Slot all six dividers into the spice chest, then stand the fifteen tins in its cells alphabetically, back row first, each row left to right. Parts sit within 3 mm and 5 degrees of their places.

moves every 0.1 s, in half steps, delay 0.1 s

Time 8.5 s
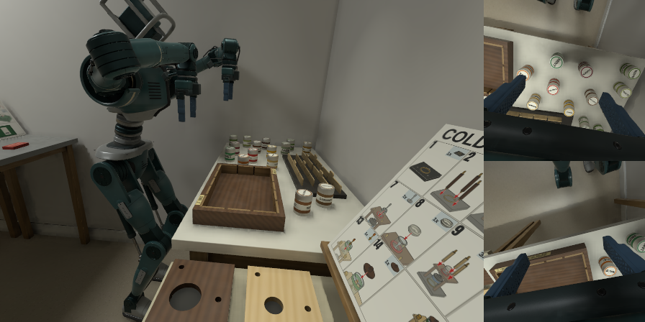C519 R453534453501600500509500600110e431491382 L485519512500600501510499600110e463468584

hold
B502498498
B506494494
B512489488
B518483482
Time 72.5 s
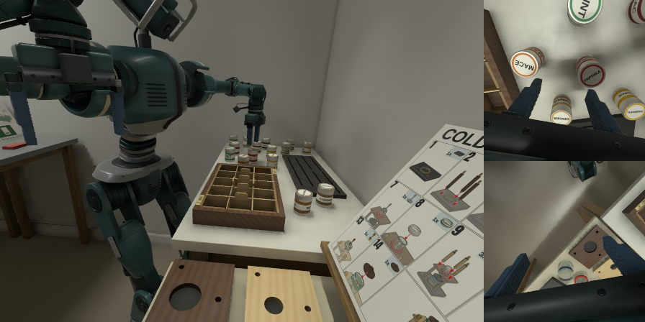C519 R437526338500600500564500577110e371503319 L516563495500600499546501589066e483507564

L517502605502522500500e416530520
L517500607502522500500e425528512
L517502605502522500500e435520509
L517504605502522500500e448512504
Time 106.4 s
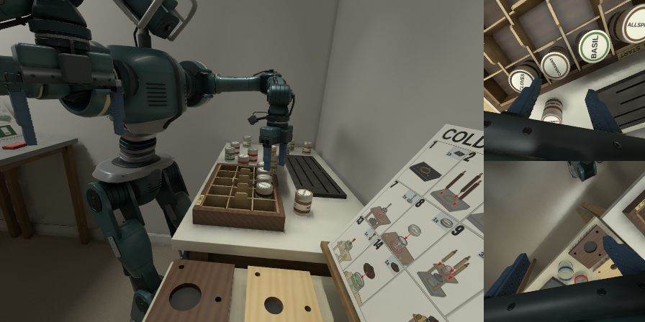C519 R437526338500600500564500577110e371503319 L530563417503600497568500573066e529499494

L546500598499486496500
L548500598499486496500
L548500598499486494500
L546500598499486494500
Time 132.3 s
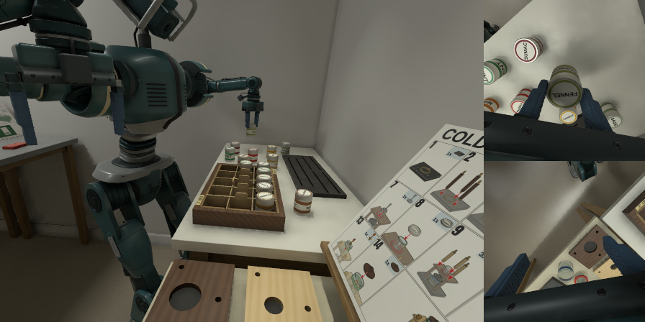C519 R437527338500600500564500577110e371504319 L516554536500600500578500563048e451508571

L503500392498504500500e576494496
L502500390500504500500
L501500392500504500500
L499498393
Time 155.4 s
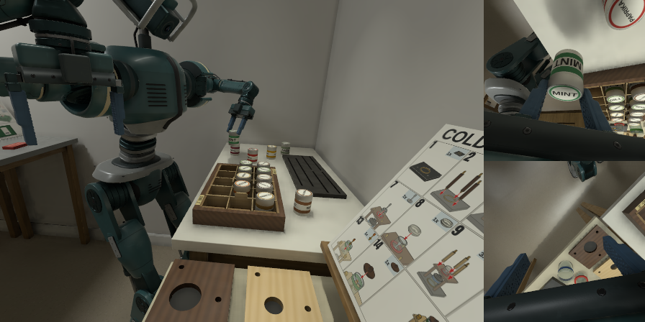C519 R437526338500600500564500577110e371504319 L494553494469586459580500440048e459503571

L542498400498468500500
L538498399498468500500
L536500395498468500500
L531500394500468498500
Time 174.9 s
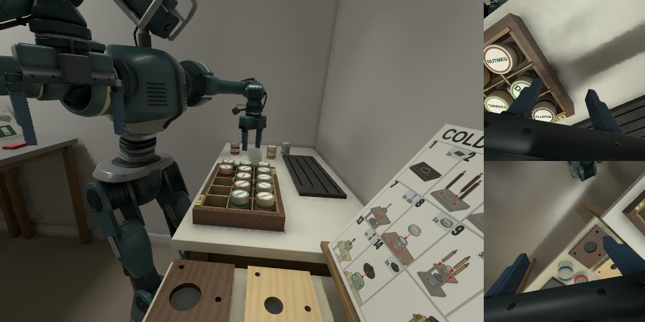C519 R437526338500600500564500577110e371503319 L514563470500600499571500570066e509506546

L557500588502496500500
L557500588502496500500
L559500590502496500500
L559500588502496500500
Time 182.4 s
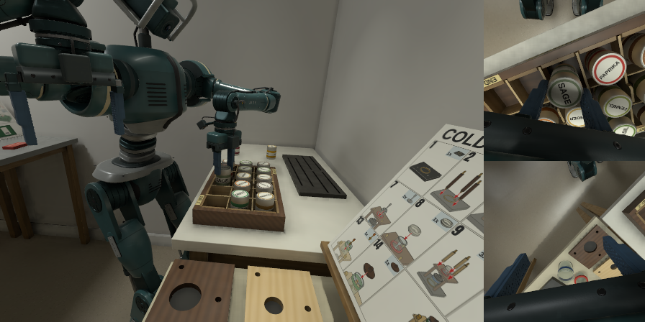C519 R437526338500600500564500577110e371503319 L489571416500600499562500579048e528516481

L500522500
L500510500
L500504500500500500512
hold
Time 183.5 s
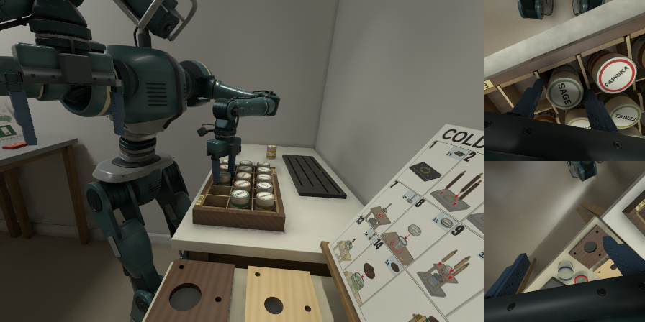C519 R437526338500600500564500577110e371503319 L489575416500600499562500579060e527519482

L500464502500500500506
L508452515500498500500
L520452535502496502500
L534464561503494504500
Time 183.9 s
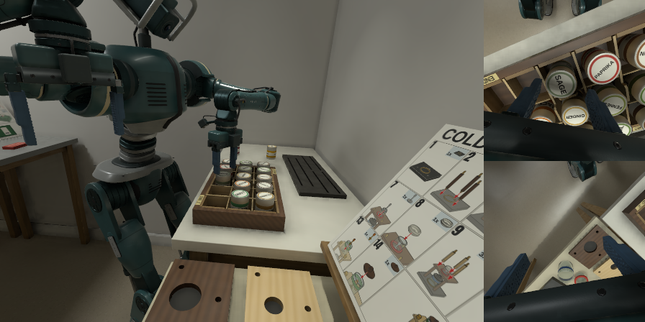C519 R437527338500600500564500577110e371503319 L490567419500600500561500579066e528516483

L544482582503494504500
L544492594503492506500e494486614
L540498595503492506500
L536500595503492506500
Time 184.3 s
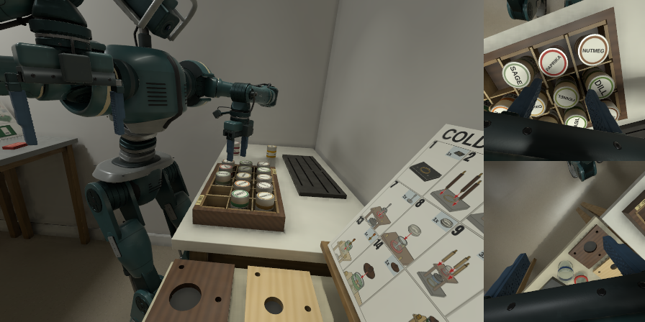C519 R437526338500600500564500577110e371503319 L500563437497600501557501582066e528512504

L531500600503492506500
L525500601505492505500
L521500602505492505500
L515500603503492506500
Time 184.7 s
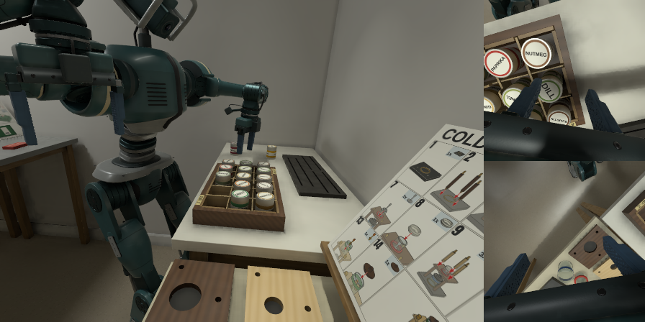C519 R437526338500600500564500577110e371503319 L507563462492600503551501586066e517510536

L509500604503490506500
L505500605505490503500
L499500606505492505500
L493498605505492505500
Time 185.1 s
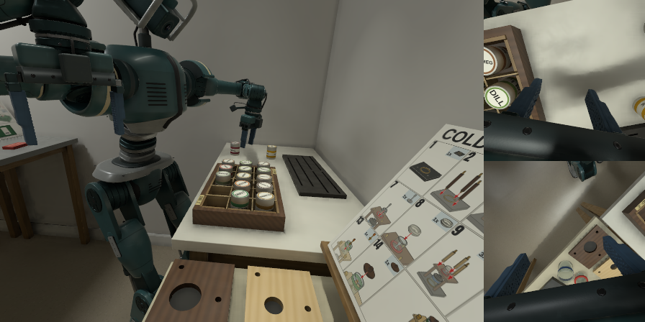C519 R437526338500600500564500577110e371503319 L508563482488599504545501589066e503507552

L486498604503490506500
L480500603503490506500
L476500601505492505500e391484540
L472500600505492505500
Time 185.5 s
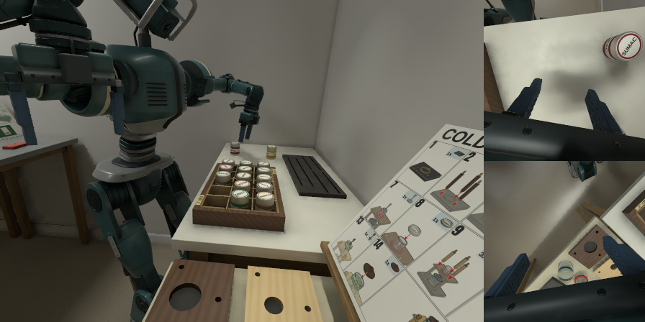C519 R437526338500600500564500577110e371503319 L504563509483598506538501592066e472501568

L469504596503492504500
L465514595503492504500
L465524585503494504500
L475530559505496503500
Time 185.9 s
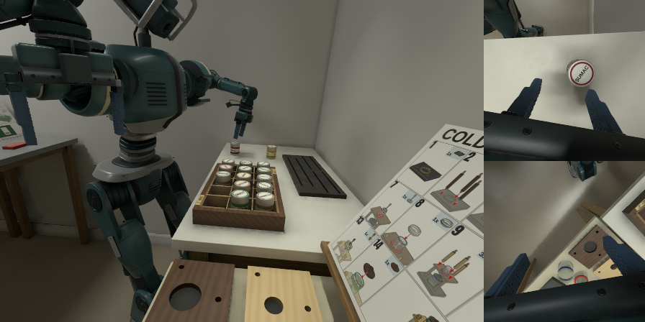C519 R437526338500600500564500577110e371503319 L497565527480598506533501594066e454497571

L486530529
L495520509
hold
L500500500
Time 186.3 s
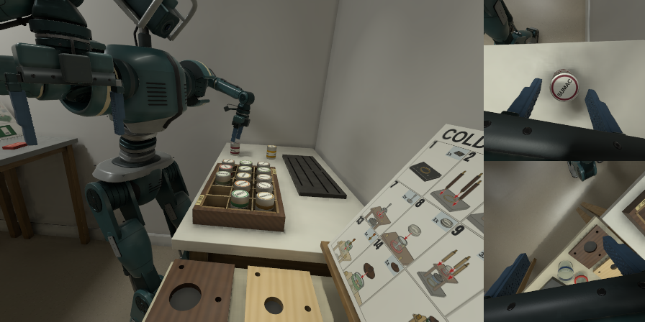C519 R437526338500600500564500577110e371503319 L495570533479598507532500595066e447495570

hold
L500502500
L500512502
L500524502500498500500
L502530502e512510500
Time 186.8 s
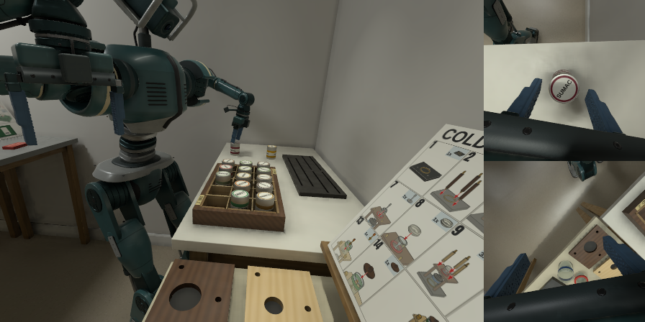C519 R437526338500600500564500577110e371503319 L495572533479597507532500595066e447495570

L502530500500500500474
L500520500
L498510500
L500504500
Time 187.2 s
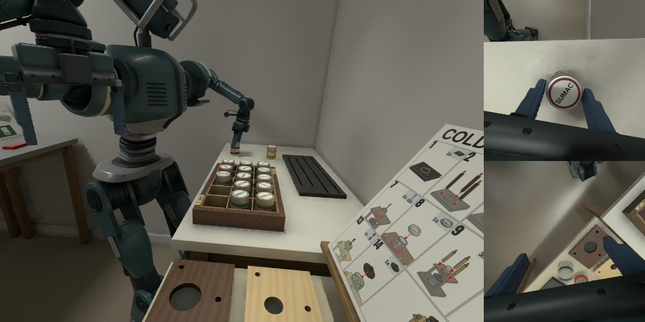C519 R437526338500600500564500577110e371503319 L495577533479597507532500595049e450496571

hold
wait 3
L502486500
L502464500
L500432498
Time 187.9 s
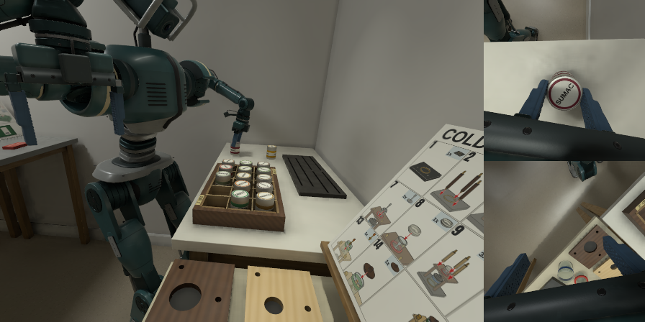C519 R437527338500600500564500577110e371503319 L495576533479597507532500595048e449496570

L501412494e474502500
L508418472498504502500e507512503
L520434448498506502500
L528458423500508502500
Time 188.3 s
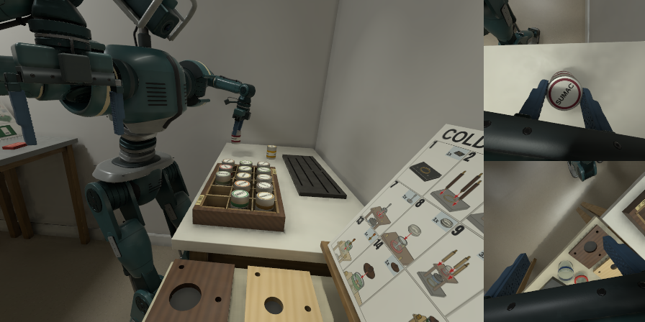C519 R437526338500600500564500577110e371503319 L496560531479598507533500595048e446496570

L529482406500510500500
L528494400500512500500
L524498399500512500500
L520500397500512500500
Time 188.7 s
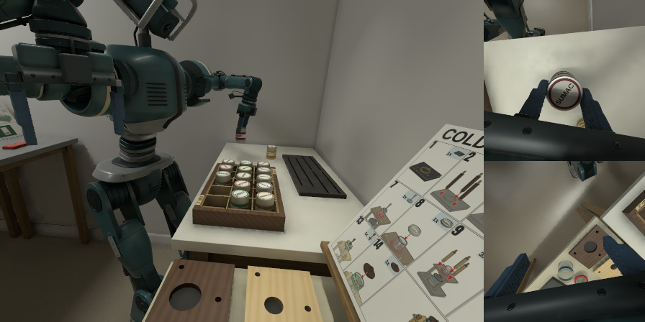C519 R437526338500600500564500577110e371503319 L502554509480597509541500591048e478501566

L518500396498512500500
L516500396498510500500
L510500397500510500500
L505500396500512500500e599518409
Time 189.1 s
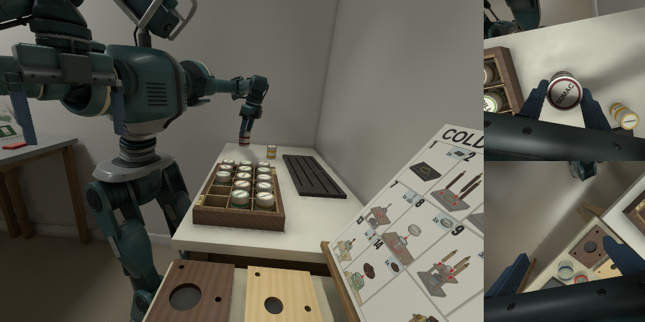C519 R437526338500600500564500577110e371503319 L506554488480597511547500588048e498506556

L503500396498512500500e585512401
L499500397498512500500e574506395
L493500398500512498500e564510392
L490500398500512498500e551510392
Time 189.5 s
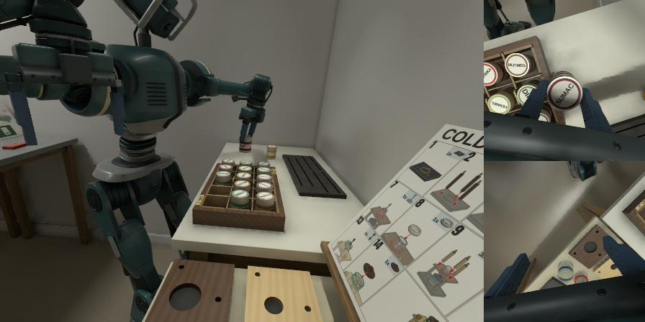C519 R437527338500600500564500577110e371503319 L506554463481597513556500583048e522510527

L485500397498512500500e541502390
L481500398498512500500e531484392
Re500502500 L479500398498512500500e523478391
L474500401498510500500
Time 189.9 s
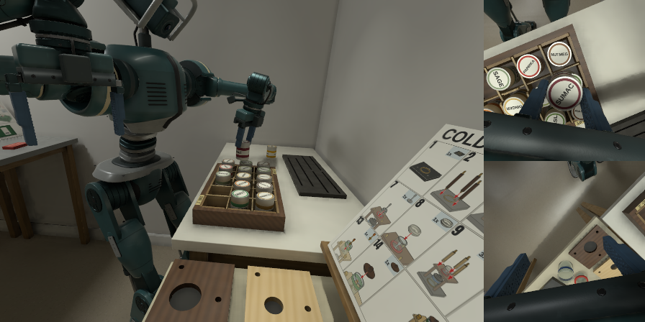C519 R437526338500600500564500577110e371503319 L502554440483597515564500577048e529507502

L470500402500510500500
L470498402500512500500
L466502402498512500500
L462506405498510498500
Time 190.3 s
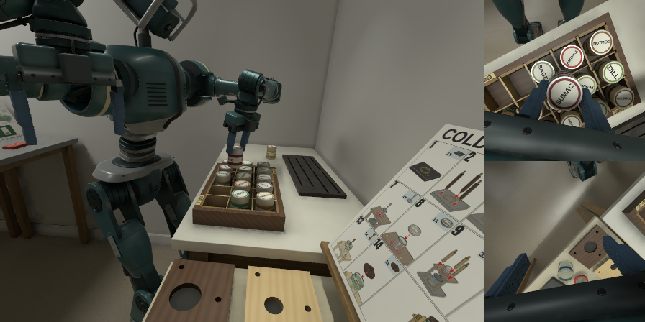C519 R437526338500600500564500577110e371503319 L496554420484597517569499572048e529507483

L462510415498510500500
L472516440498508500500
L484522464
L494514487
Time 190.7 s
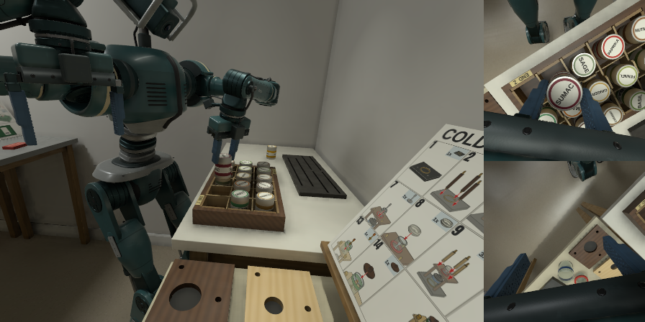C519 R437527338500600500564500577110e371503319 L488556402485597517574500567048e523508463

hold
L500500500
hold
L500502500
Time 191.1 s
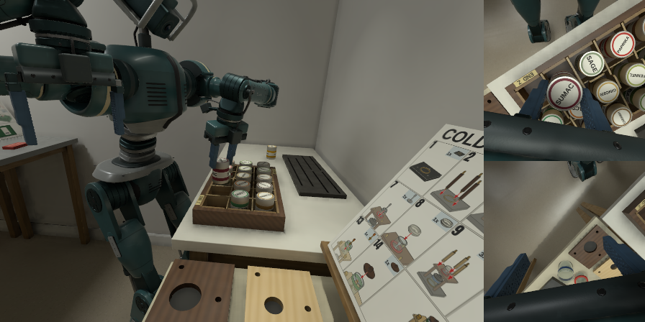C519 R437526338500600500564500577110e371503319 L488558400485598516574500567048e523509462

L500510500
L498522500
L498540500502500500500e498516498
L498554502e498520500
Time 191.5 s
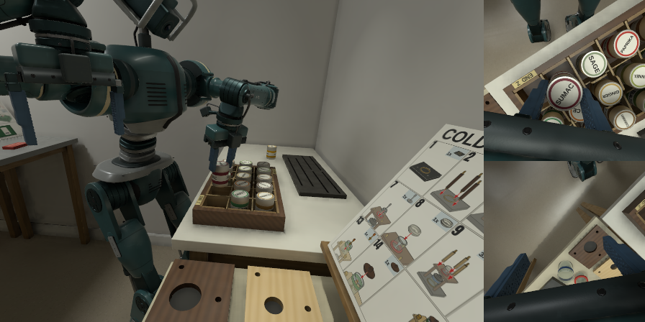C519 R437526338500600500564500577110e371503319 L487562400485597517574500567048e522511462

L500554500e499522504
L502546500
L502534500
L500520500
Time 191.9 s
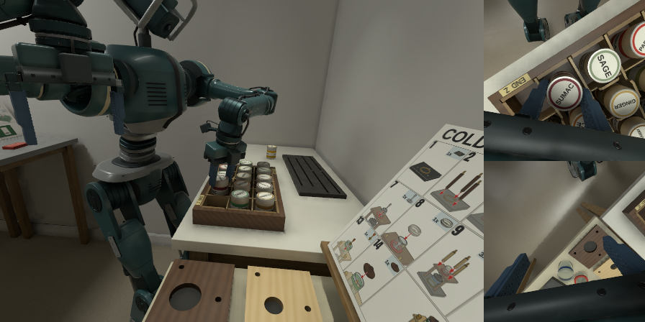C519 R437526338500600500564500577110e371503319 L487573400485597517574499567048e522515462

L500510500
L500506500500500500512
hold
hold
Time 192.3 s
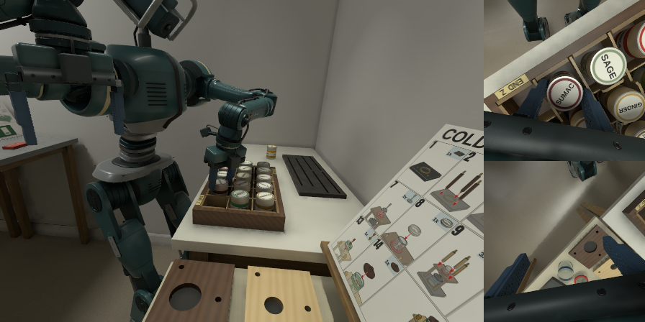C519 R437526338500600500564500577110e371503319 L487575400485597517574500567055e522517462

hold
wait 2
L500482500
L501462504500500500506
L507450519
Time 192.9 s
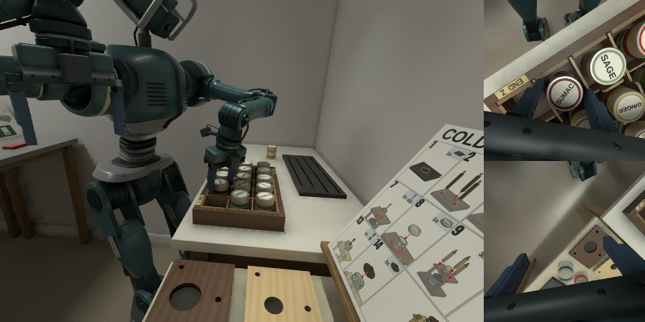C519 R437526338500600500564500577110e371503319 L487574400485597517574500567060e522517462

L517448540498500498500
L529464564
L538484587498500498500
L542494597495500497500
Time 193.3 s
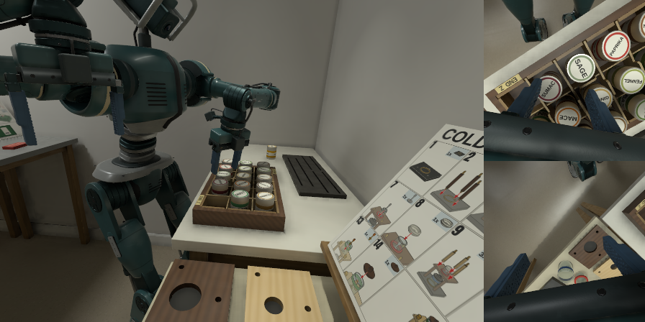C519 R437526338500600500564500577110e371503319 L491564409486598516574500567066e526512471

L542498597e516490613
L542500597497500496500e506488612
L544500596497500496500
L544502598497500496500
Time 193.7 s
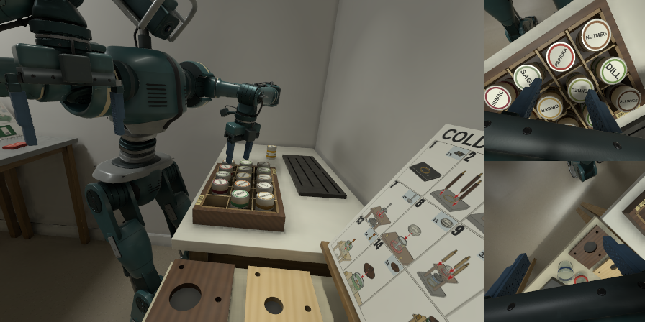C519 R437526338500600500564500577110e371504319 L501563430489599512574500567066e529510496

L542502597498502498500
L542500597497502496500
L542500595497500496500
L542500597497500496500
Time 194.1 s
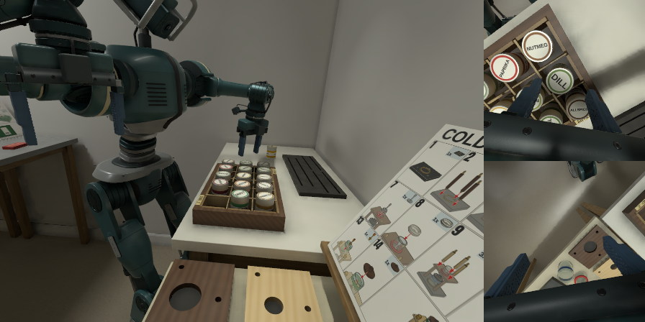C519 R437527338500600500564500577110e371503319 L511563455492599509575500566066e521509528

L542500597497500496500
L542500597497500496500
L542500597497500496500
L544500596497500496500
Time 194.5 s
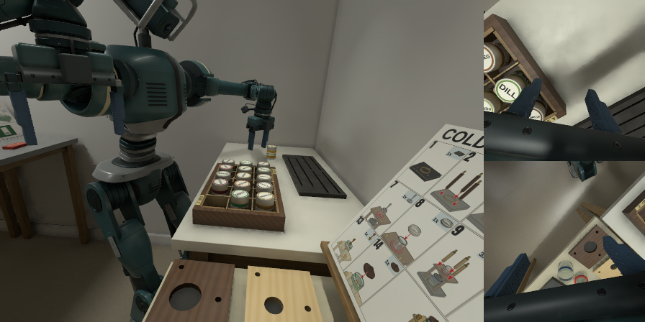C519 R437526338500600500564500577110e371503319 L520563473494600507575500566066e510508544

L544500596497500496500
L542500597497500496500
L542500597495500497500
L542500597497500496500
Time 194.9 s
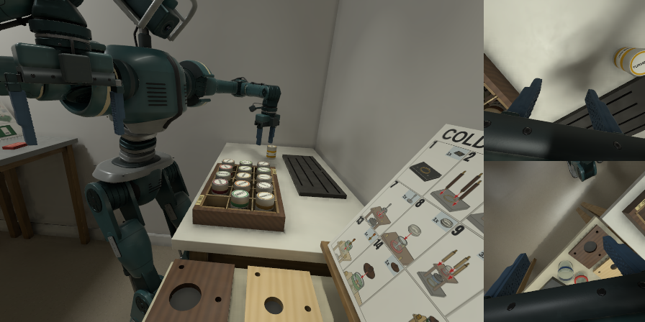C519 R437526338500600500564500577110e371503319 L529563495496600504575500566066e494505558

L542504597497500496500
L541514593497500496500
L538524585497500494500
L525532555
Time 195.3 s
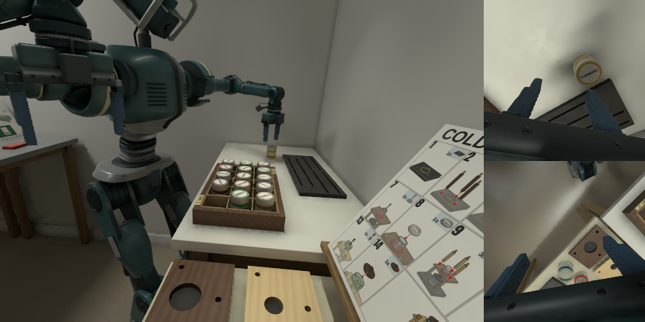C519 R437526338500600500564500577110e371503319 L539564516498600501575501566066e483503565

L512534526
L505522507
hold
hold
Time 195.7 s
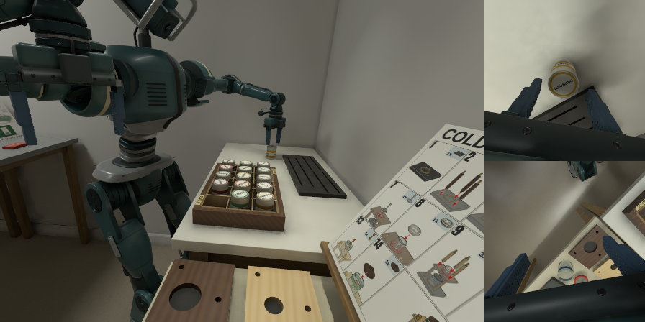C519 R437526338500600500564500577110e371503319 L543571524500600500575500566066e481502565

hold
hold
L498512498
L498524498
L500532498
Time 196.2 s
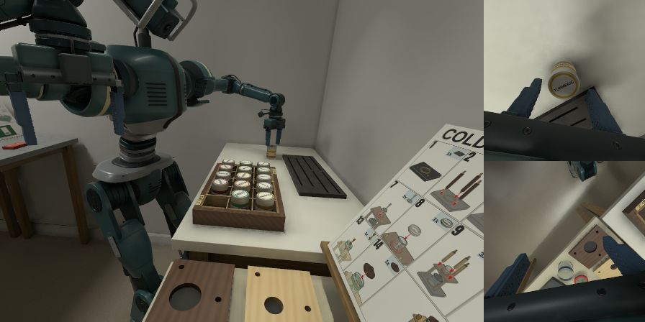C519 R437526338500600500564500577110e371503319 L542573524500600500575500566066e481502565

L500530500500500500474
L500522502
L500512500
hold
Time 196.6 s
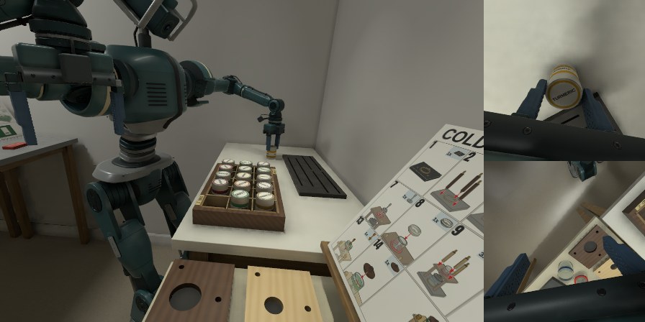C519 R437526338500600500564500577110e371503319 L542578524500600500575500566048e482503565

hold
L500484500
L500462500
Re500498500 L500432498e487504506
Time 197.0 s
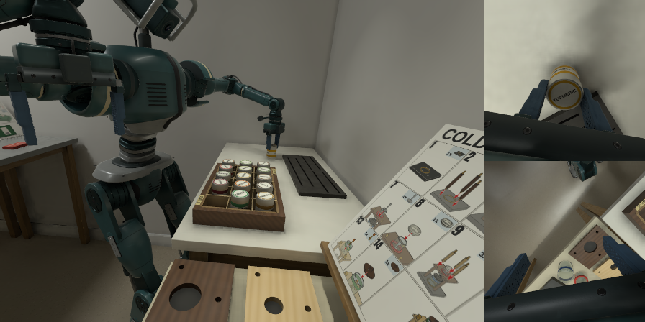C519 R437526338500600500564500577110e371503319 L542574524500600500575500566048e481502565

L497412494
L490414473
L479432447
L471460422
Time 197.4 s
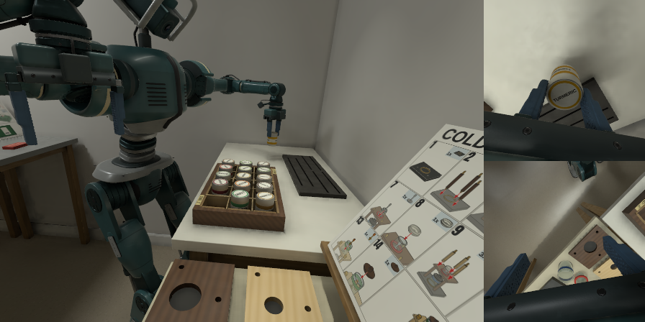C519 R437526338500600500564500577110e371503319 L540556518500600500575500566048e481503565

L465484408
L462496403
L462500401
L462500401
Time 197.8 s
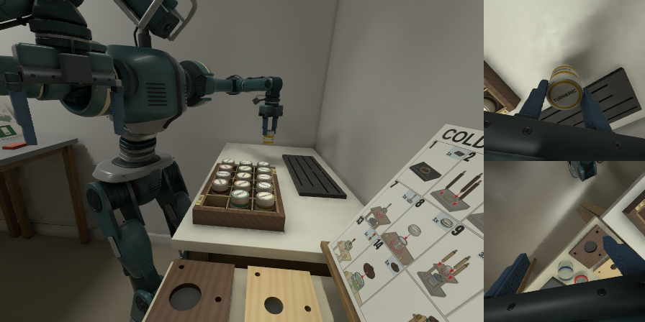C519 R437526338500600500564500577110e371503319 L532554497500600501575499566048e491504560

L462500401
L462500403e569502448
L462500401e573498437
L462500401
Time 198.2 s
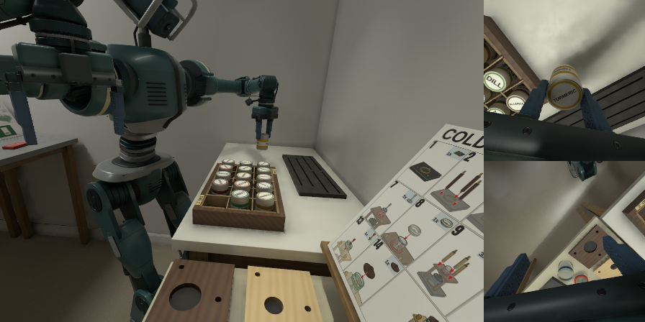C519 R437526338500600500564500577110e371503319 L524554478500600501575499566048e503505552

L462500403
L462500403
L462500403
L462500403e550496399
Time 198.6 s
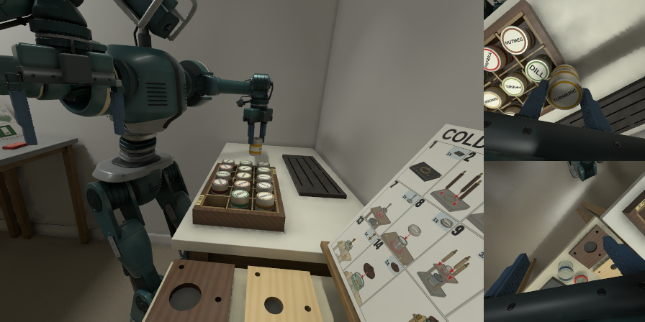C519 R437526338500600500564500577110e371503319 L515554456500600501575499566048e518506534

L464500401
L464498403
L462498403
L462500403
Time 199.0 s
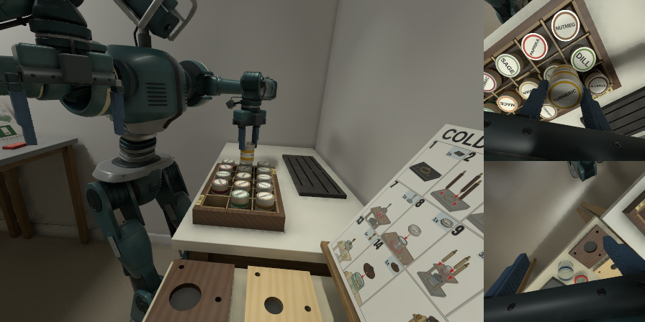C519 R437526338500600500564500577110e371503319 L507554434500600501575500566048e528505509

L462500403
L462500403
L464500403e487492397
L464500403
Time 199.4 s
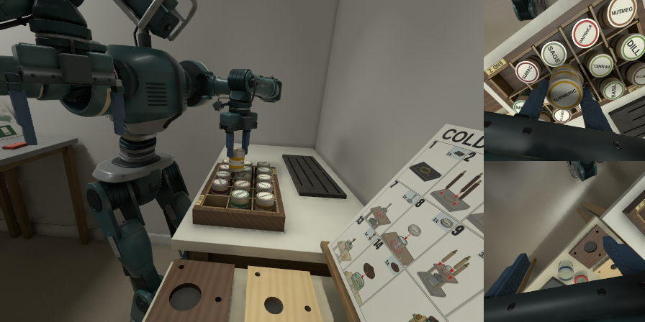C519 R437526338500600500564500577110e371503319 L498554412500600501575500566048e529506484

L462500403
L464504405
L467508410
L475516435
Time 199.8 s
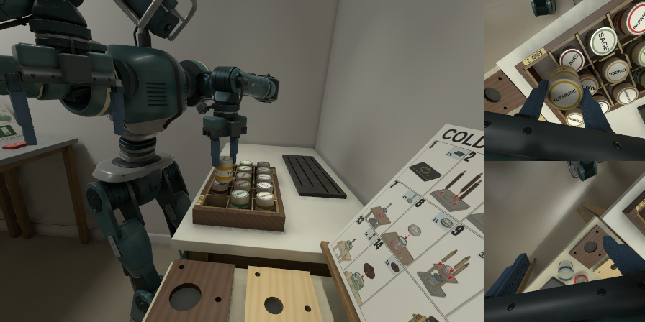C519 R437526338500600500564500577110e371503319 L489555389500600501575500566048e520505457

L488522463
L497516484
hold
hold
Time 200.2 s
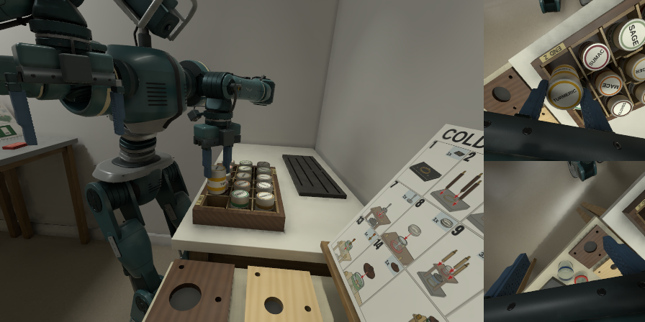C519 R437526338500600500564500577110e371503319 L487559384500600500575500566048e518507452

hold
hold
L498510500
L496524501
L498542500
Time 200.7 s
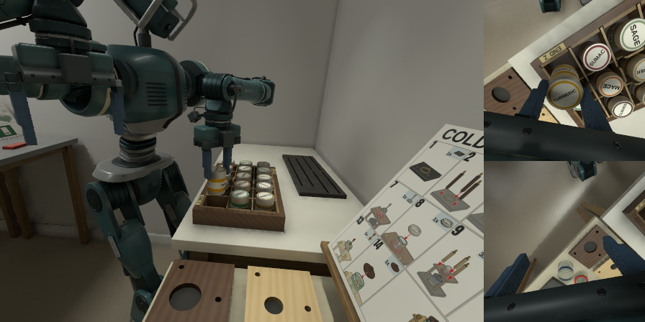C519 R437526338500600500564500577110e371503319 L487561384500600500575500566048e518508453

L500554500e498520498
L500554500
L500548500
L500534500
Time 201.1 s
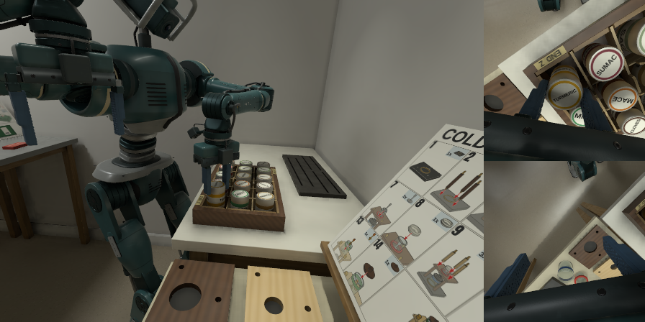C519 R437526338500600500564500577110e371503319 L486571384500600500575500566048e517512453

L500520500
L500510500
L500506500500500500512
hold
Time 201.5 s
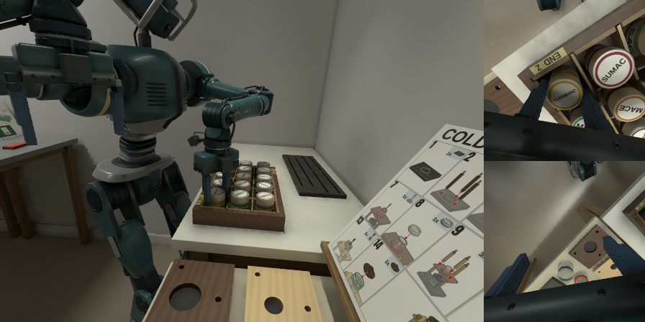C519 R437526338500600500564500577110e371503319 L487575384500600500575500566048e517515453

hold
hold
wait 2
L500482500
L500460500500500500540
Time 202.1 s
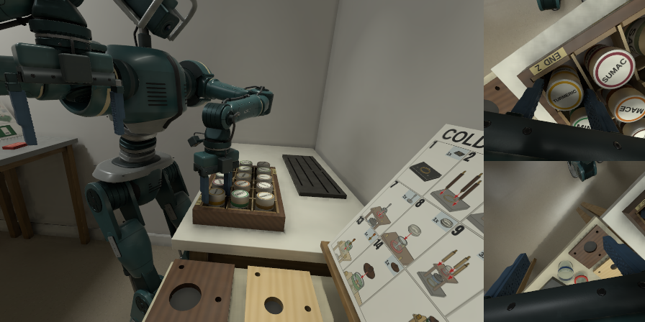C519 R437526338500600500564500577110e371503319 L486575384500600500575500566060e517514453

L500432502500500500540
L501410506500500500540
L508406523500496500535
Re500500502 L514416546500494500500e523452539
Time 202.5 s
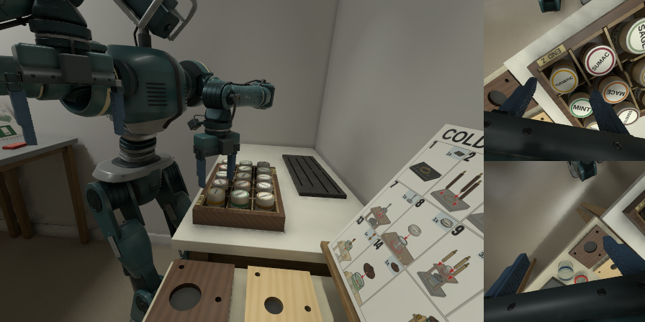C519 R437526338500600500564500577110e371503319 L487559385500600499575500566088e519506455

L521434569500492500500
L526456587502488500500
L530476596502486502500
L531488600500488502500
